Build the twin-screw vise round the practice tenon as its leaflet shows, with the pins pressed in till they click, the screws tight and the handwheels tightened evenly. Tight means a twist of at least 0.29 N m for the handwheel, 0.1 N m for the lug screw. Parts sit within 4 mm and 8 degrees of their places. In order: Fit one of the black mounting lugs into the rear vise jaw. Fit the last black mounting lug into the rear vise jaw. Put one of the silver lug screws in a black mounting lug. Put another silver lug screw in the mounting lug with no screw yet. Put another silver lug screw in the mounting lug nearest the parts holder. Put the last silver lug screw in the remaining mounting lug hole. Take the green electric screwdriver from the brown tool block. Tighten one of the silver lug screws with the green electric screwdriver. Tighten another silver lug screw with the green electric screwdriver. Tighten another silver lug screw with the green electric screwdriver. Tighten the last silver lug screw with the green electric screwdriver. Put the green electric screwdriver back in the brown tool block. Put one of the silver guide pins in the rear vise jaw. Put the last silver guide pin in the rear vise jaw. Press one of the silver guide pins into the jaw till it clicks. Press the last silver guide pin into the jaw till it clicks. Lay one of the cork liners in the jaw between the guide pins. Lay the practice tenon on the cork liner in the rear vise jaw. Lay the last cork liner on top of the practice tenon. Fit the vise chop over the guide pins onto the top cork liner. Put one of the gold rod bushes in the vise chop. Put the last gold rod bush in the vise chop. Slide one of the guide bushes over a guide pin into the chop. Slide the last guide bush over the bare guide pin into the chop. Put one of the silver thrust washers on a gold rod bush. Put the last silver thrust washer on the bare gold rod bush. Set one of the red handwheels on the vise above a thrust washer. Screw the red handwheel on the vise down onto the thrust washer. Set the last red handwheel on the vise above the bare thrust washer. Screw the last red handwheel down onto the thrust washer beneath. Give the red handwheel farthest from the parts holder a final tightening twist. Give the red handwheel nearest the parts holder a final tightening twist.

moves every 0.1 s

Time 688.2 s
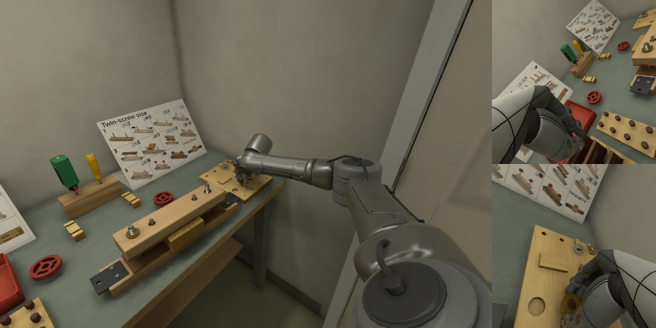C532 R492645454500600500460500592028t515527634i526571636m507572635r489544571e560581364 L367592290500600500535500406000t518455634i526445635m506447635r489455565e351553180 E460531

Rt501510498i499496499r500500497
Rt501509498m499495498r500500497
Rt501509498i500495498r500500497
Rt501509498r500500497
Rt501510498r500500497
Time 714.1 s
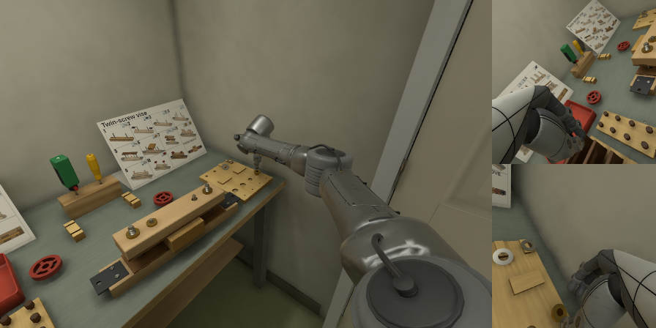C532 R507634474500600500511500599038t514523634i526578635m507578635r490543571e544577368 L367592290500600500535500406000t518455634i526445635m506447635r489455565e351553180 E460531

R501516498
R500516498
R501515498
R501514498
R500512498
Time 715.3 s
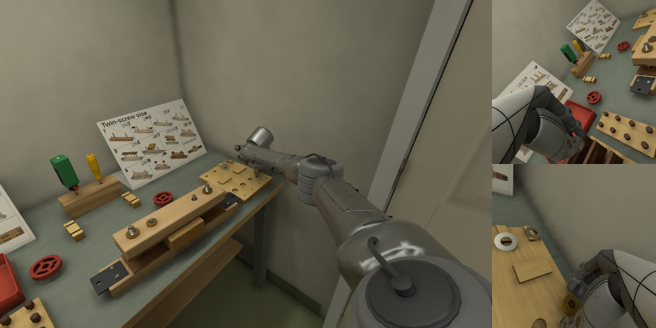C532 R508645474500600500511500599038t514524634i526578635m507578635r490543571e540582367 L367592290500600500535500406000t518455634i526445635m506447635r489455565e351553180 E460531

hold
Rt501504500i500496500m500495500
Rt500503500i500496500m500495500
Rt500503500m500495500
Rt500503500i500496500m500495500
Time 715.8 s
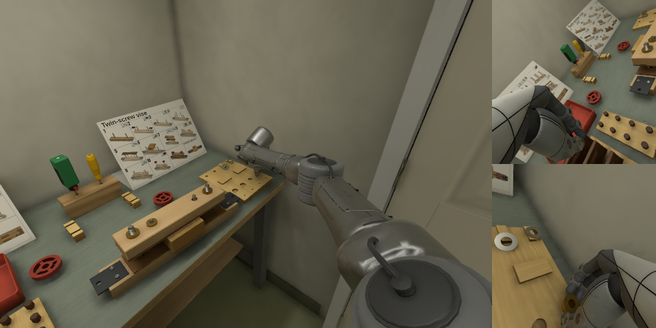C532 R508645474500600500511500599025t515529634i526572635m507570635r490543571e540582367 L367592290500600500535500406000t518455634i526445635m506447635r489455565e351553180 E460531

Rt500498500i500496500m500501500
hold
Ri500496500m500501499
Rt500505499i499500500m500496499
Rt501510498i499498499m500494498r500500497
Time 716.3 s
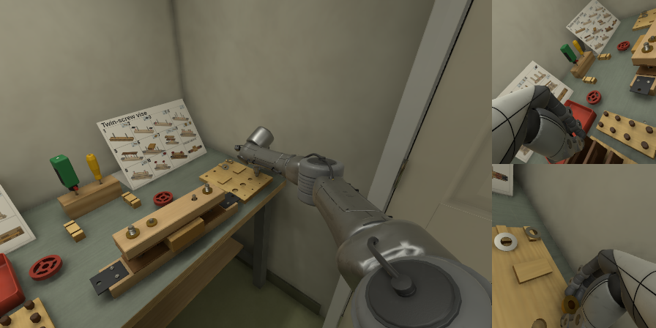C532 R508645474500600500511500599025t515527634i526568635m507570635r490543571e540582367 L367592290500600500535500406000t518455634i526445635m506447635r489455565e351553180 E460531

Rt501507499i499500499m500496499
Rt500505499i500498499r500500497
Rt500506499i500497499m499496499r500500497
Rt500507499r500500497
Rt500508499r500500497
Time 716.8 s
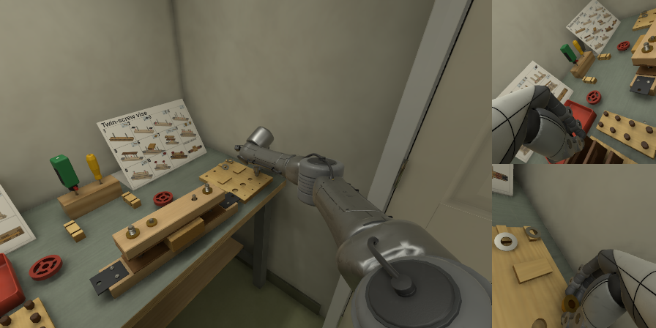C532 R508645474500600500511500599022t515530634i526568635m506568635r490544566e540582367 L367592290500600500535500406000t518455634i526445635m506447635r489455565e351553180 E460531

R500495498t500508499m500496499r500500497
R500488498t500508498i499496499m500495498r500501497
R500480498t500508498
R501472498t500508498m500494498r499501498
R501464498t500509498r499501498e506481504
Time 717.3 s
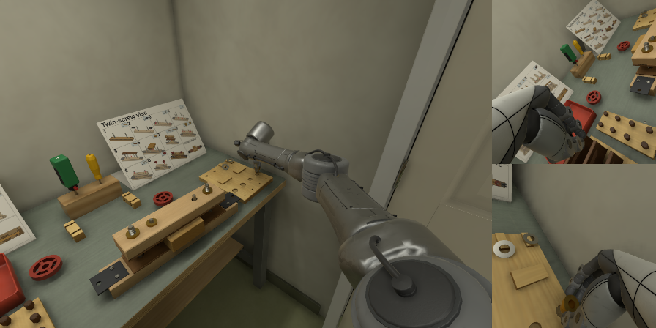C532 R508639474500600500511500599021t515530634i525568635m506568635r489545562e543579367 L367592290500600500535500406000t518455634i526445635m506447635r489455565e351553180 E460531

R500455497t500509498
R496451492500499500500t499510497r500502499
R490451483500496500500t499510497i499496499m500494498
R483457473500491500500t499511497
R476466464499487500500t499510497
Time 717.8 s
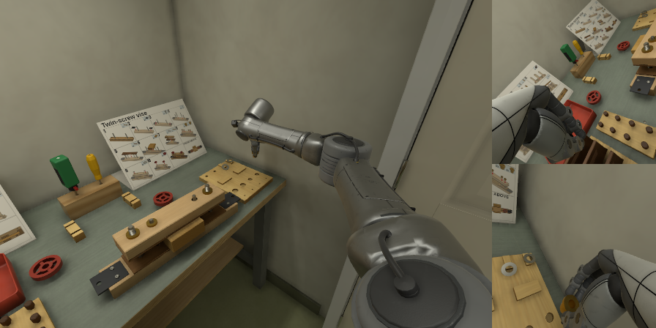C532 R504617468500600501506499600021t515530634i525568635m506568635r489547560e554569368 L367592290500600500535500406000t518455634i526445635m506447635r489455565e351553180 E460531

R472476458499485500500t499510498e522488497
R470481456499484500500t499510498e520488496
R469483455499484500500t499510498
R469482454498484500500t499510497
R469482454498484501500t498510497
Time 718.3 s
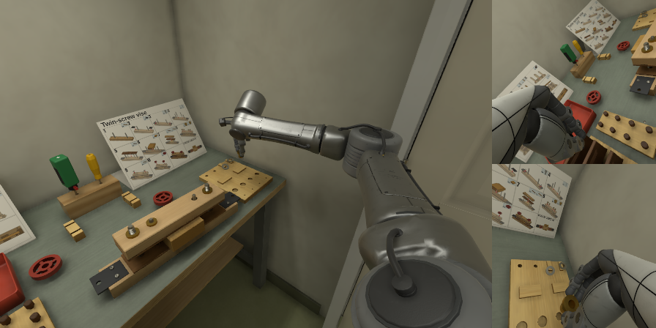C532 R489606447501600501479499598021t515530634i525568635m506568635r489547560e565563366 L367591290500600500535500406000t518455634i526445635m506447635r489455565e351552180 E460531

R470482455499484501500t498510497i500496499
R470484455499485500500t498510497m500493497
R469485454499485500500t498510497
R468488454498484500500t498510497
R468491453499483500500t498510498e494498502
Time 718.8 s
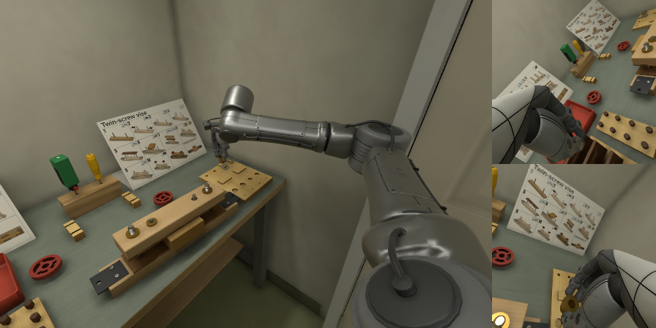C532 R474599425501600501454500589021t515530634i526568635m507568635r489547560e567560365 L367591290500600500535500406000t518455634i526445635m506447635r489455565e351552180 E460531

R468495453499483500500t498511498e491499503
R469497454499484501500t498511498e491500503
R470499456499485501500t498511497
R473500460499486500500t497511497
R479504469499489500500t497511497
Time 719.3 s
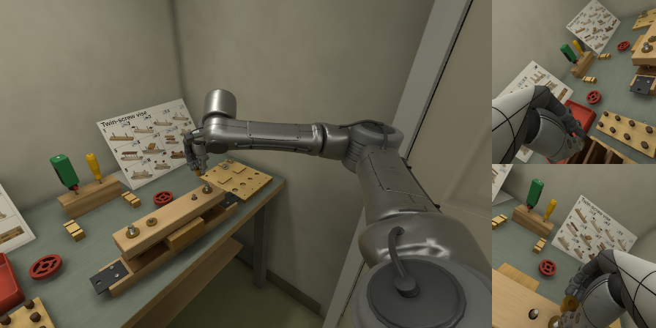C532 R458597403501600501432500573021t515530634i526568635m507568635r489547560e563560367 L367591290500600500535500406000t518455634i526445635m506447635r489455565e351552180 E460531

R488512482499493500500t497511497
R495518491t497511497
R499517497t497511497
R501512499t497511497
R501505499t497511497
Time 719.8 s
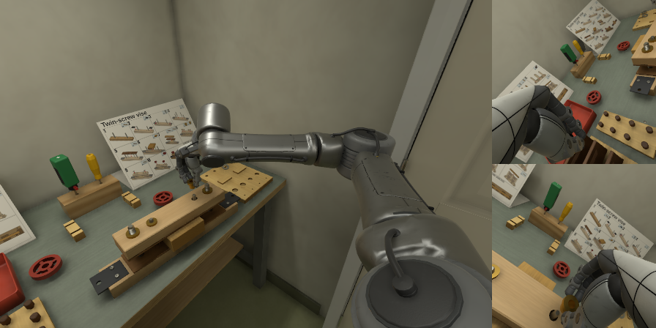C532 R455605398501600500427501569021t515530634i526568635m507568635r489547560e561565367 L367591290500600500535500406000t518455634i526445635m506447635r489455565e351552180 E460531

Rt497511497
Rt497511497
Rt497511497
Rt497511497
Rt496511497
R501499500t496511497
Rt496511497
Rt496511497
Rt496511497i499497499
Rt496511497
Rt496511497
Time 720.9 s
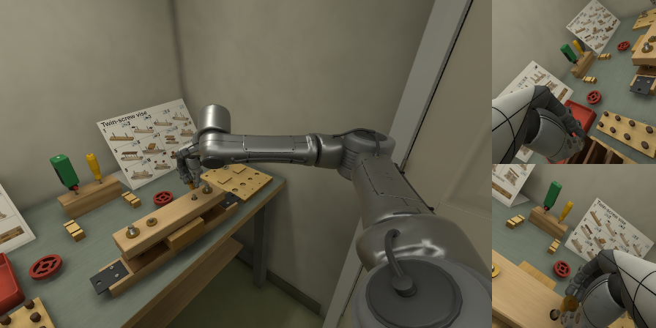C532 R455605398501600500427500569021t515530634i526568635m507568635r489547560e562565367 L367591290500600500535500406000t518455634i526445635m506447635r489455565e351552180 E460531

R500504500t496511497
R500510500501499501500t496511497
R500513500t496511497
R500511499t495511497
R500506499500500500500t495511497i500497500
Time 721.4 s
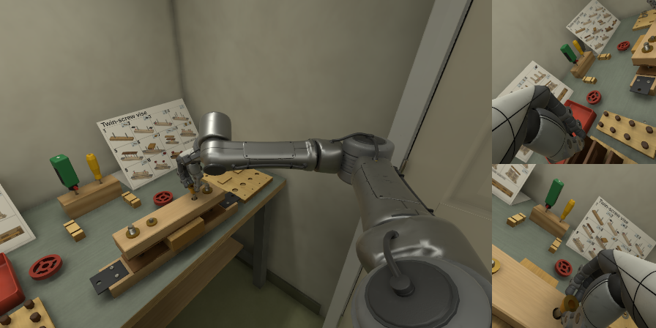C532 R455610398500600501427499568021t515530634i525568635m507568635r489547560e562568366 L367591290500600500535500406000t518455634i526445635m506447635r489455565e351552180 E460531

Rt495511497
Rt495511497
Rt495511497
Rt495511497
R501501500t495511497
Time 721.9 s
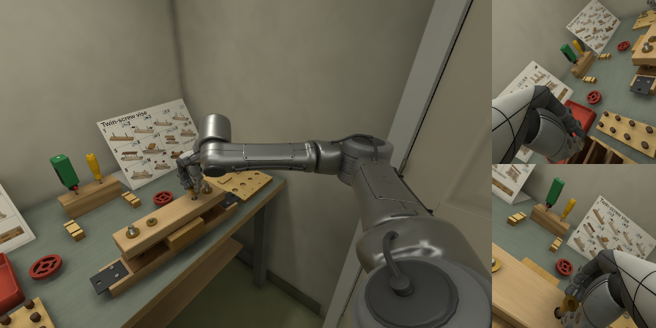C532 R455610398500600501427500568021t515530634i526568635m507568635r489547560e562568366 L367591290500600500535500406000t518455634i526445635m506447635r489455565e351552180 E460531

R501503500t495511497
R501505499t495511497
R501505499t495510497
R501505499t495510497
R500505499t495511497
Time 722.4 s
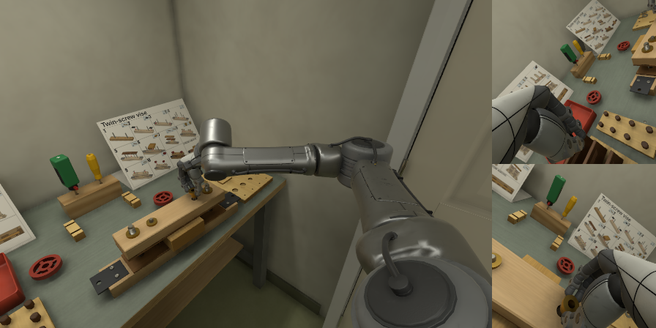C532 R455613398500600500427500568021t515530634i526568635m507568635r489547560e562570366 L367591290500600500535500406000t518455634i526445635m506447635r489455565e351552180 E460531

R500505499t495511497
R501505499t495511497
R501505499t495511497
R501505499t495511497
R501505499t495511497
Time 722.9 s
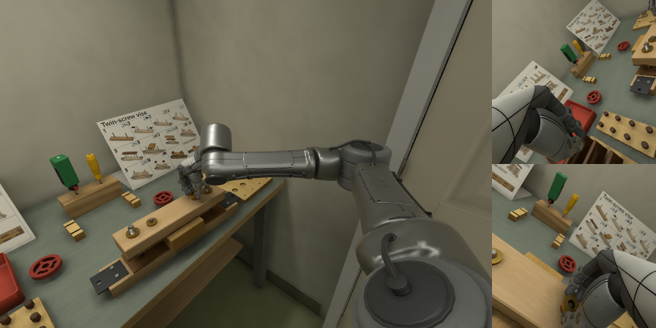C532 R455617398500600501427500568021t515530634i526568635m507568635r489547560e562571366 L367591290500600500535500406000t518455634i526445635m506447635r489455565e351552180 E460531

R501505499t495511497
R500503499t495510497
Rt495510497
Rt495511497
Rt495511497
Rt496508498i499498499m500495498
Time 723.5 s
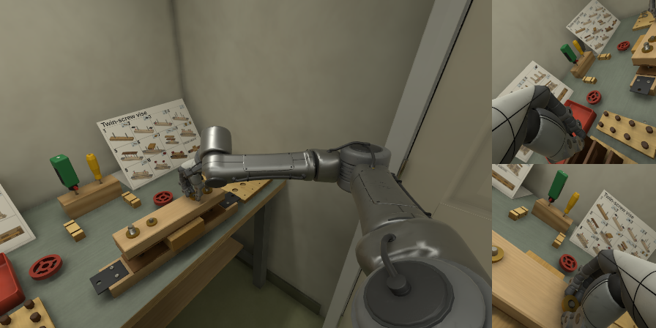C532 R455618398500600501427500568021t515530634i526568635m507568635r489547560e562572366 L367591290500600500535500406000t518455634i526445635m506447635r489455565e351552180 E460531

Rt499503500i500499500m500498500
Rt500499500i500501500m500501500
hold
Ri500501500
Rt500499500i500502500m500501500
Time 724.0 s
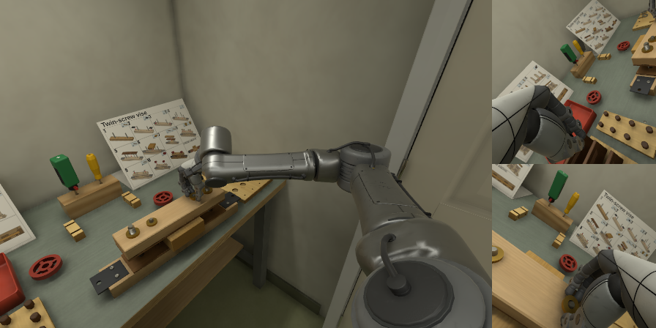C532 R455618398500600501427500568024t515528634i526569635m507569635r489547560e562572366 L367591290500600500535500406000t518455634i526445635m506447635r489455565e351552180 E460531

Rt500497500i500503500m500503500
Rt499496500i500503500m500504500
Rt500498500i500504500m500504500r500499503
Rt500501500m500503500r500497506
Rr500497507
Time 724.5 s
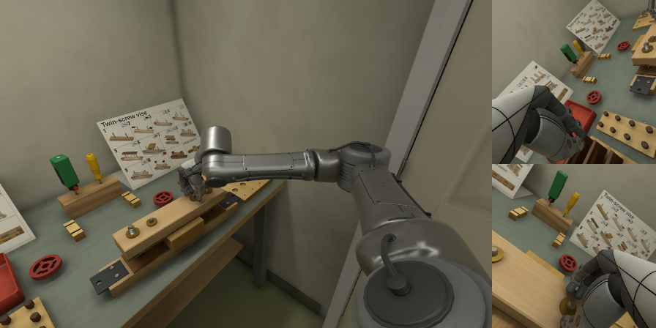C532 R455618398500600501427500568032t514526634i526574635m507574635r489545564e562572366 L367591290500600500535500406000t518455634i526445635m506447635r489455565e351552180 E460531

Rr500498507
hold
Rr500500503
Rr500500502
hold
R501493500
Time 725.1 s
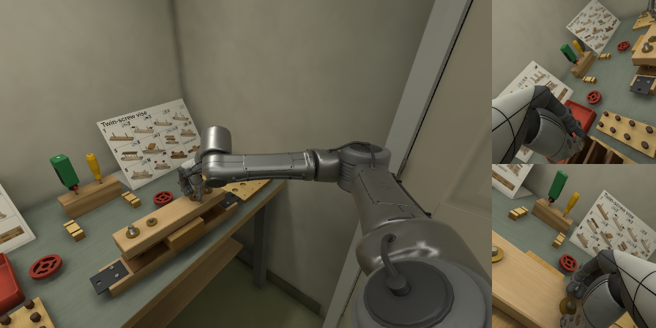C532 R455618398500600501427500568031t515527634i526574635m507575635r489543571e562572366 L367591290500600500535500406000t518455634i526445635m506447635r489455565e351552180 E460531

R501486500
R500481499
R500480499
R501482499
R501485500
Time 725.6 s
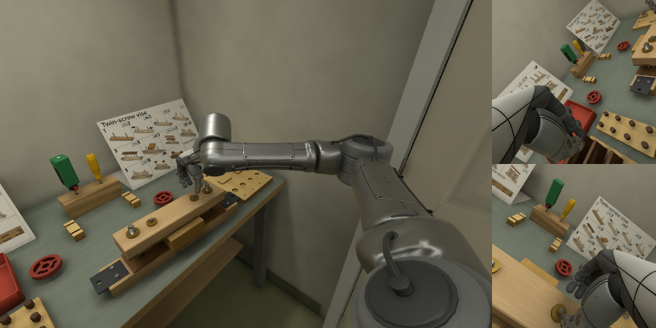C532 R455610399500600501427499568031t515527634i526574635m507575635r489543571e562568366 L367591290500600500535500406000t518455634i526445635m506447635r489455565e351552180 E460531

R501492499
hold
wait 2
Rt500499500i500503500
Rt498491502i498512502m499491494
Rt496478502i495524502m499477476
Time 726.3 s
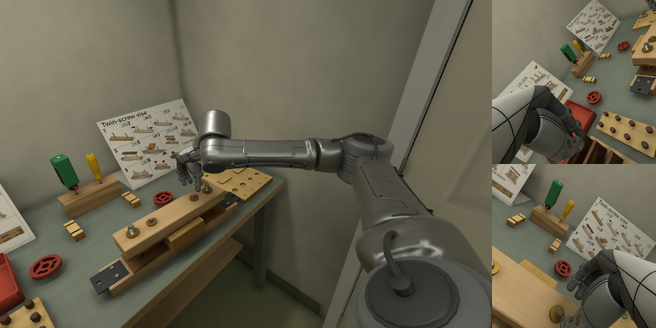C532 R455608398500600501427500568037t514522635i525582637m506569632r489543571e562567366 L367591290500600500535500406000t518455634i526445635m506447635r489455565e351552180 E460531

Rt495469500i495530500m499475459
Rt496473497i493525497m499484459
Rm500495471
Ri496506498m501499486
Rt500498499i498502499m501499493
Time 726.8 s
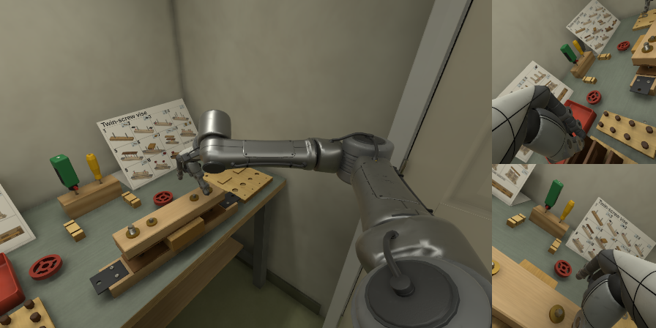C532 R455608398500600501427500568072t509491633i517612635m506548582r489543571e562567366 L367591290500600500535500406000t518455634i526445635m506447635r489455565e351552180 E460531

hold
R501496499t501505501i499497501
R500491499t501509501i499494501
R500487499t502511501i500492501
R500487499t502511500i500490500
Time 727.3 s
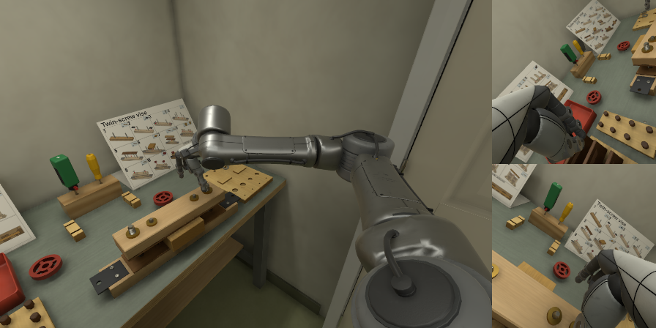C532 R455605398500600501427500568060t510499634i516604636m507547580r489543571e561566367 L367591290500600500535500406000t518455634i526445635m506447635r489455565e351552180 E460531

R501490499t502510498i500490500
Rt502510494i500491497
Rt502510492i500491494
Rt502510490i500491490
Rt501504495i500491490
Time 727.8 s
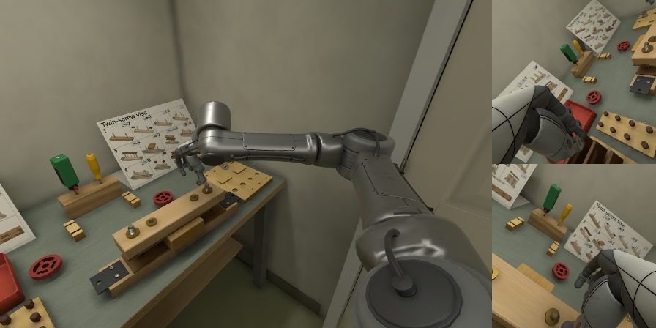C532 R455603399500600501427500568033t514517624i516586628m507547580r489543571e561565367 L367591290500600500535500406000t518455634i526445635m506447635r489455565e351552180 E460531

Rt501503497i500496495 B500497503
Rt500501499i500496498 B500488513
Ri500498499 B501474528
Rt500501499 B501460544
Rt500502500 B502449557
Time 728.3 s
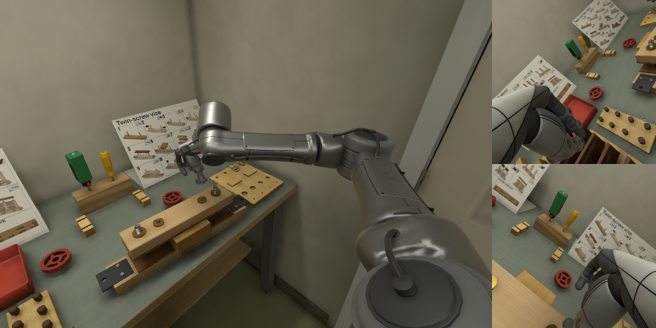C532 R455603399500600501427500568029t514518622i517581623m507547580r489543571e563565368 L367592291500600500535500406000t518455634i526445635m506447635r489455565e352553182 E460531

Rt500501502i501497500m500500499r500500499 B503441566
R501499500t500500499i500499500m500501500r501500500 B504436571
Rt500500499m500501500 B504436571
Rt500504498i500497499m500500499r500500499 B503440567
Rt500501500i500501500m500499500r499500500 B502448558
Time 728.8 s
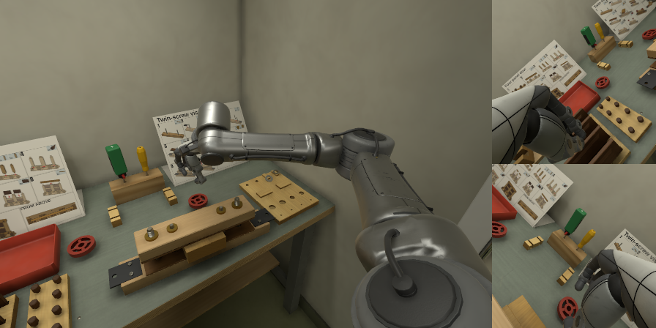C532 R454603399500600500427500568025t515521622i517578623m507547579r490543571e561565364 L366591290500600500535500406000t518455634i526445635m506447635r489455565e348552181 E460531

B502458546
Rm500500501r500500501 B501471532
B500486515
hold
hold
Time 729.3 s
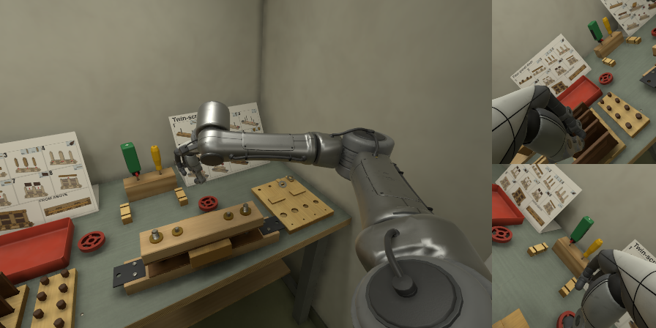C532 R454603398500600500427500568027t515520622i517580623m507547580r489543571e560565366 L366591290500600500535500406000t518455634i526445635m506447635r489455565e351552179 E460531

hold
hold
hold
hold
hold
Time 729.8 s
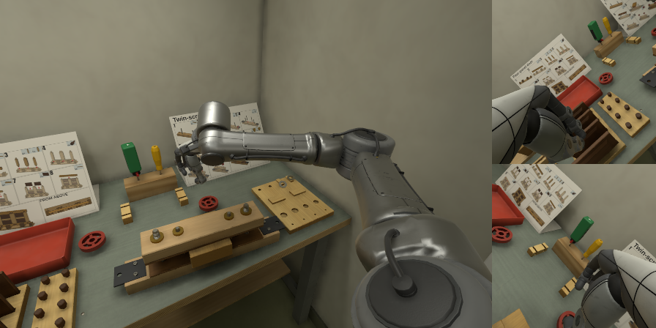C532 R455603399500600500427500568027t515520622i517580623m507547580r489543571e561565367 L367591290500600500535500406000t518455634i526445635m506447635r489455565e351552180 E460531

hold
R504499501500503500500
R509499504500506500500
R514500508500511500500
R518501511500514500500
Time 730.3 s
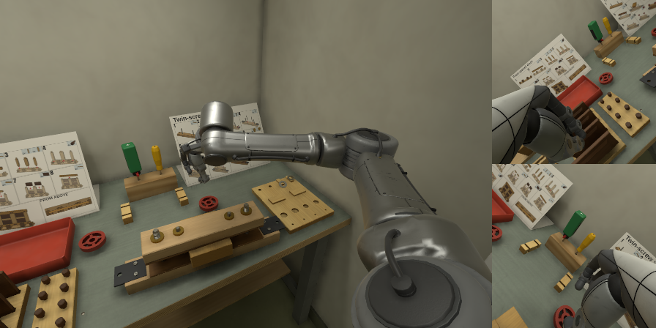C532 R458603401500600500435500576027t515520622i517580623m507547580r489543571e563565366 L367591290500600500535500406000t518455634i526445635m506447635r489455565e351552180 E460531

R522503513500517500500
R523503514500519500500
R524504514500520500500
R524504515501520500500
R525504515501519499500
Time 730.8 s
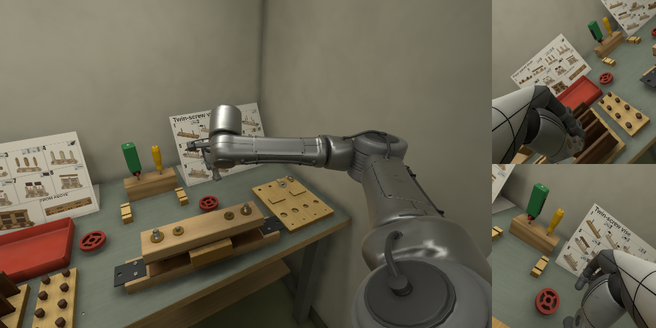C532 R470605409499600500463499593027t515520622i517580623m507547580r489543571e567565365 L367591290500600500535500406000t518455634i526445635m506447635r489455565e351552180 E460531

R525504515500519499500
R524505515500520500500
R524505515500520500500
R524504515500519500500e500500500
R524504515500519499500e498498501
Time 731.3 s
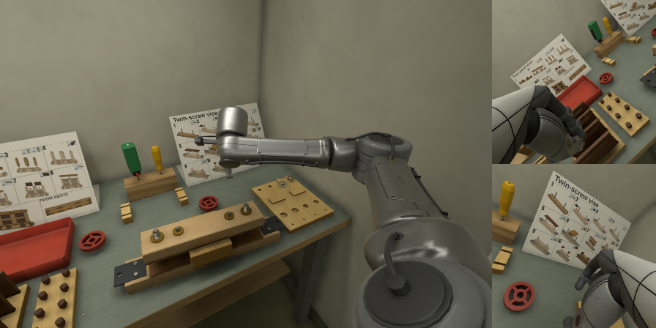C532 R483608417499600500497500600027t515520622i517580623m507547580r489543571e569566364 L367591290500600500535500406000t518455634i526445635m506447635r489455565e351553180 E460531

R524504515501520499500e497501501
R524504514501520499500
R524504514500520500500
R524504514500520500500
R524504515500520500500
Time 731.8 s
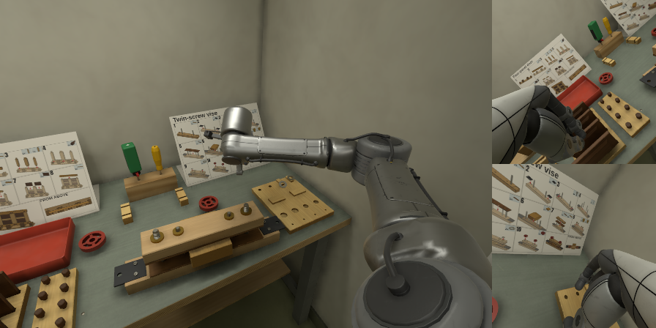C532 R495611425499600500532500595027t515520622i517580623m507547580r489543571e569567364 L367591290500600500535500406000t518455634i526445635m506447635r489455565e351552180 E460531

R524505515500519499500
R524505515500519499500
R525504515501520499500
R525503515501520499500
R524504514500519500500
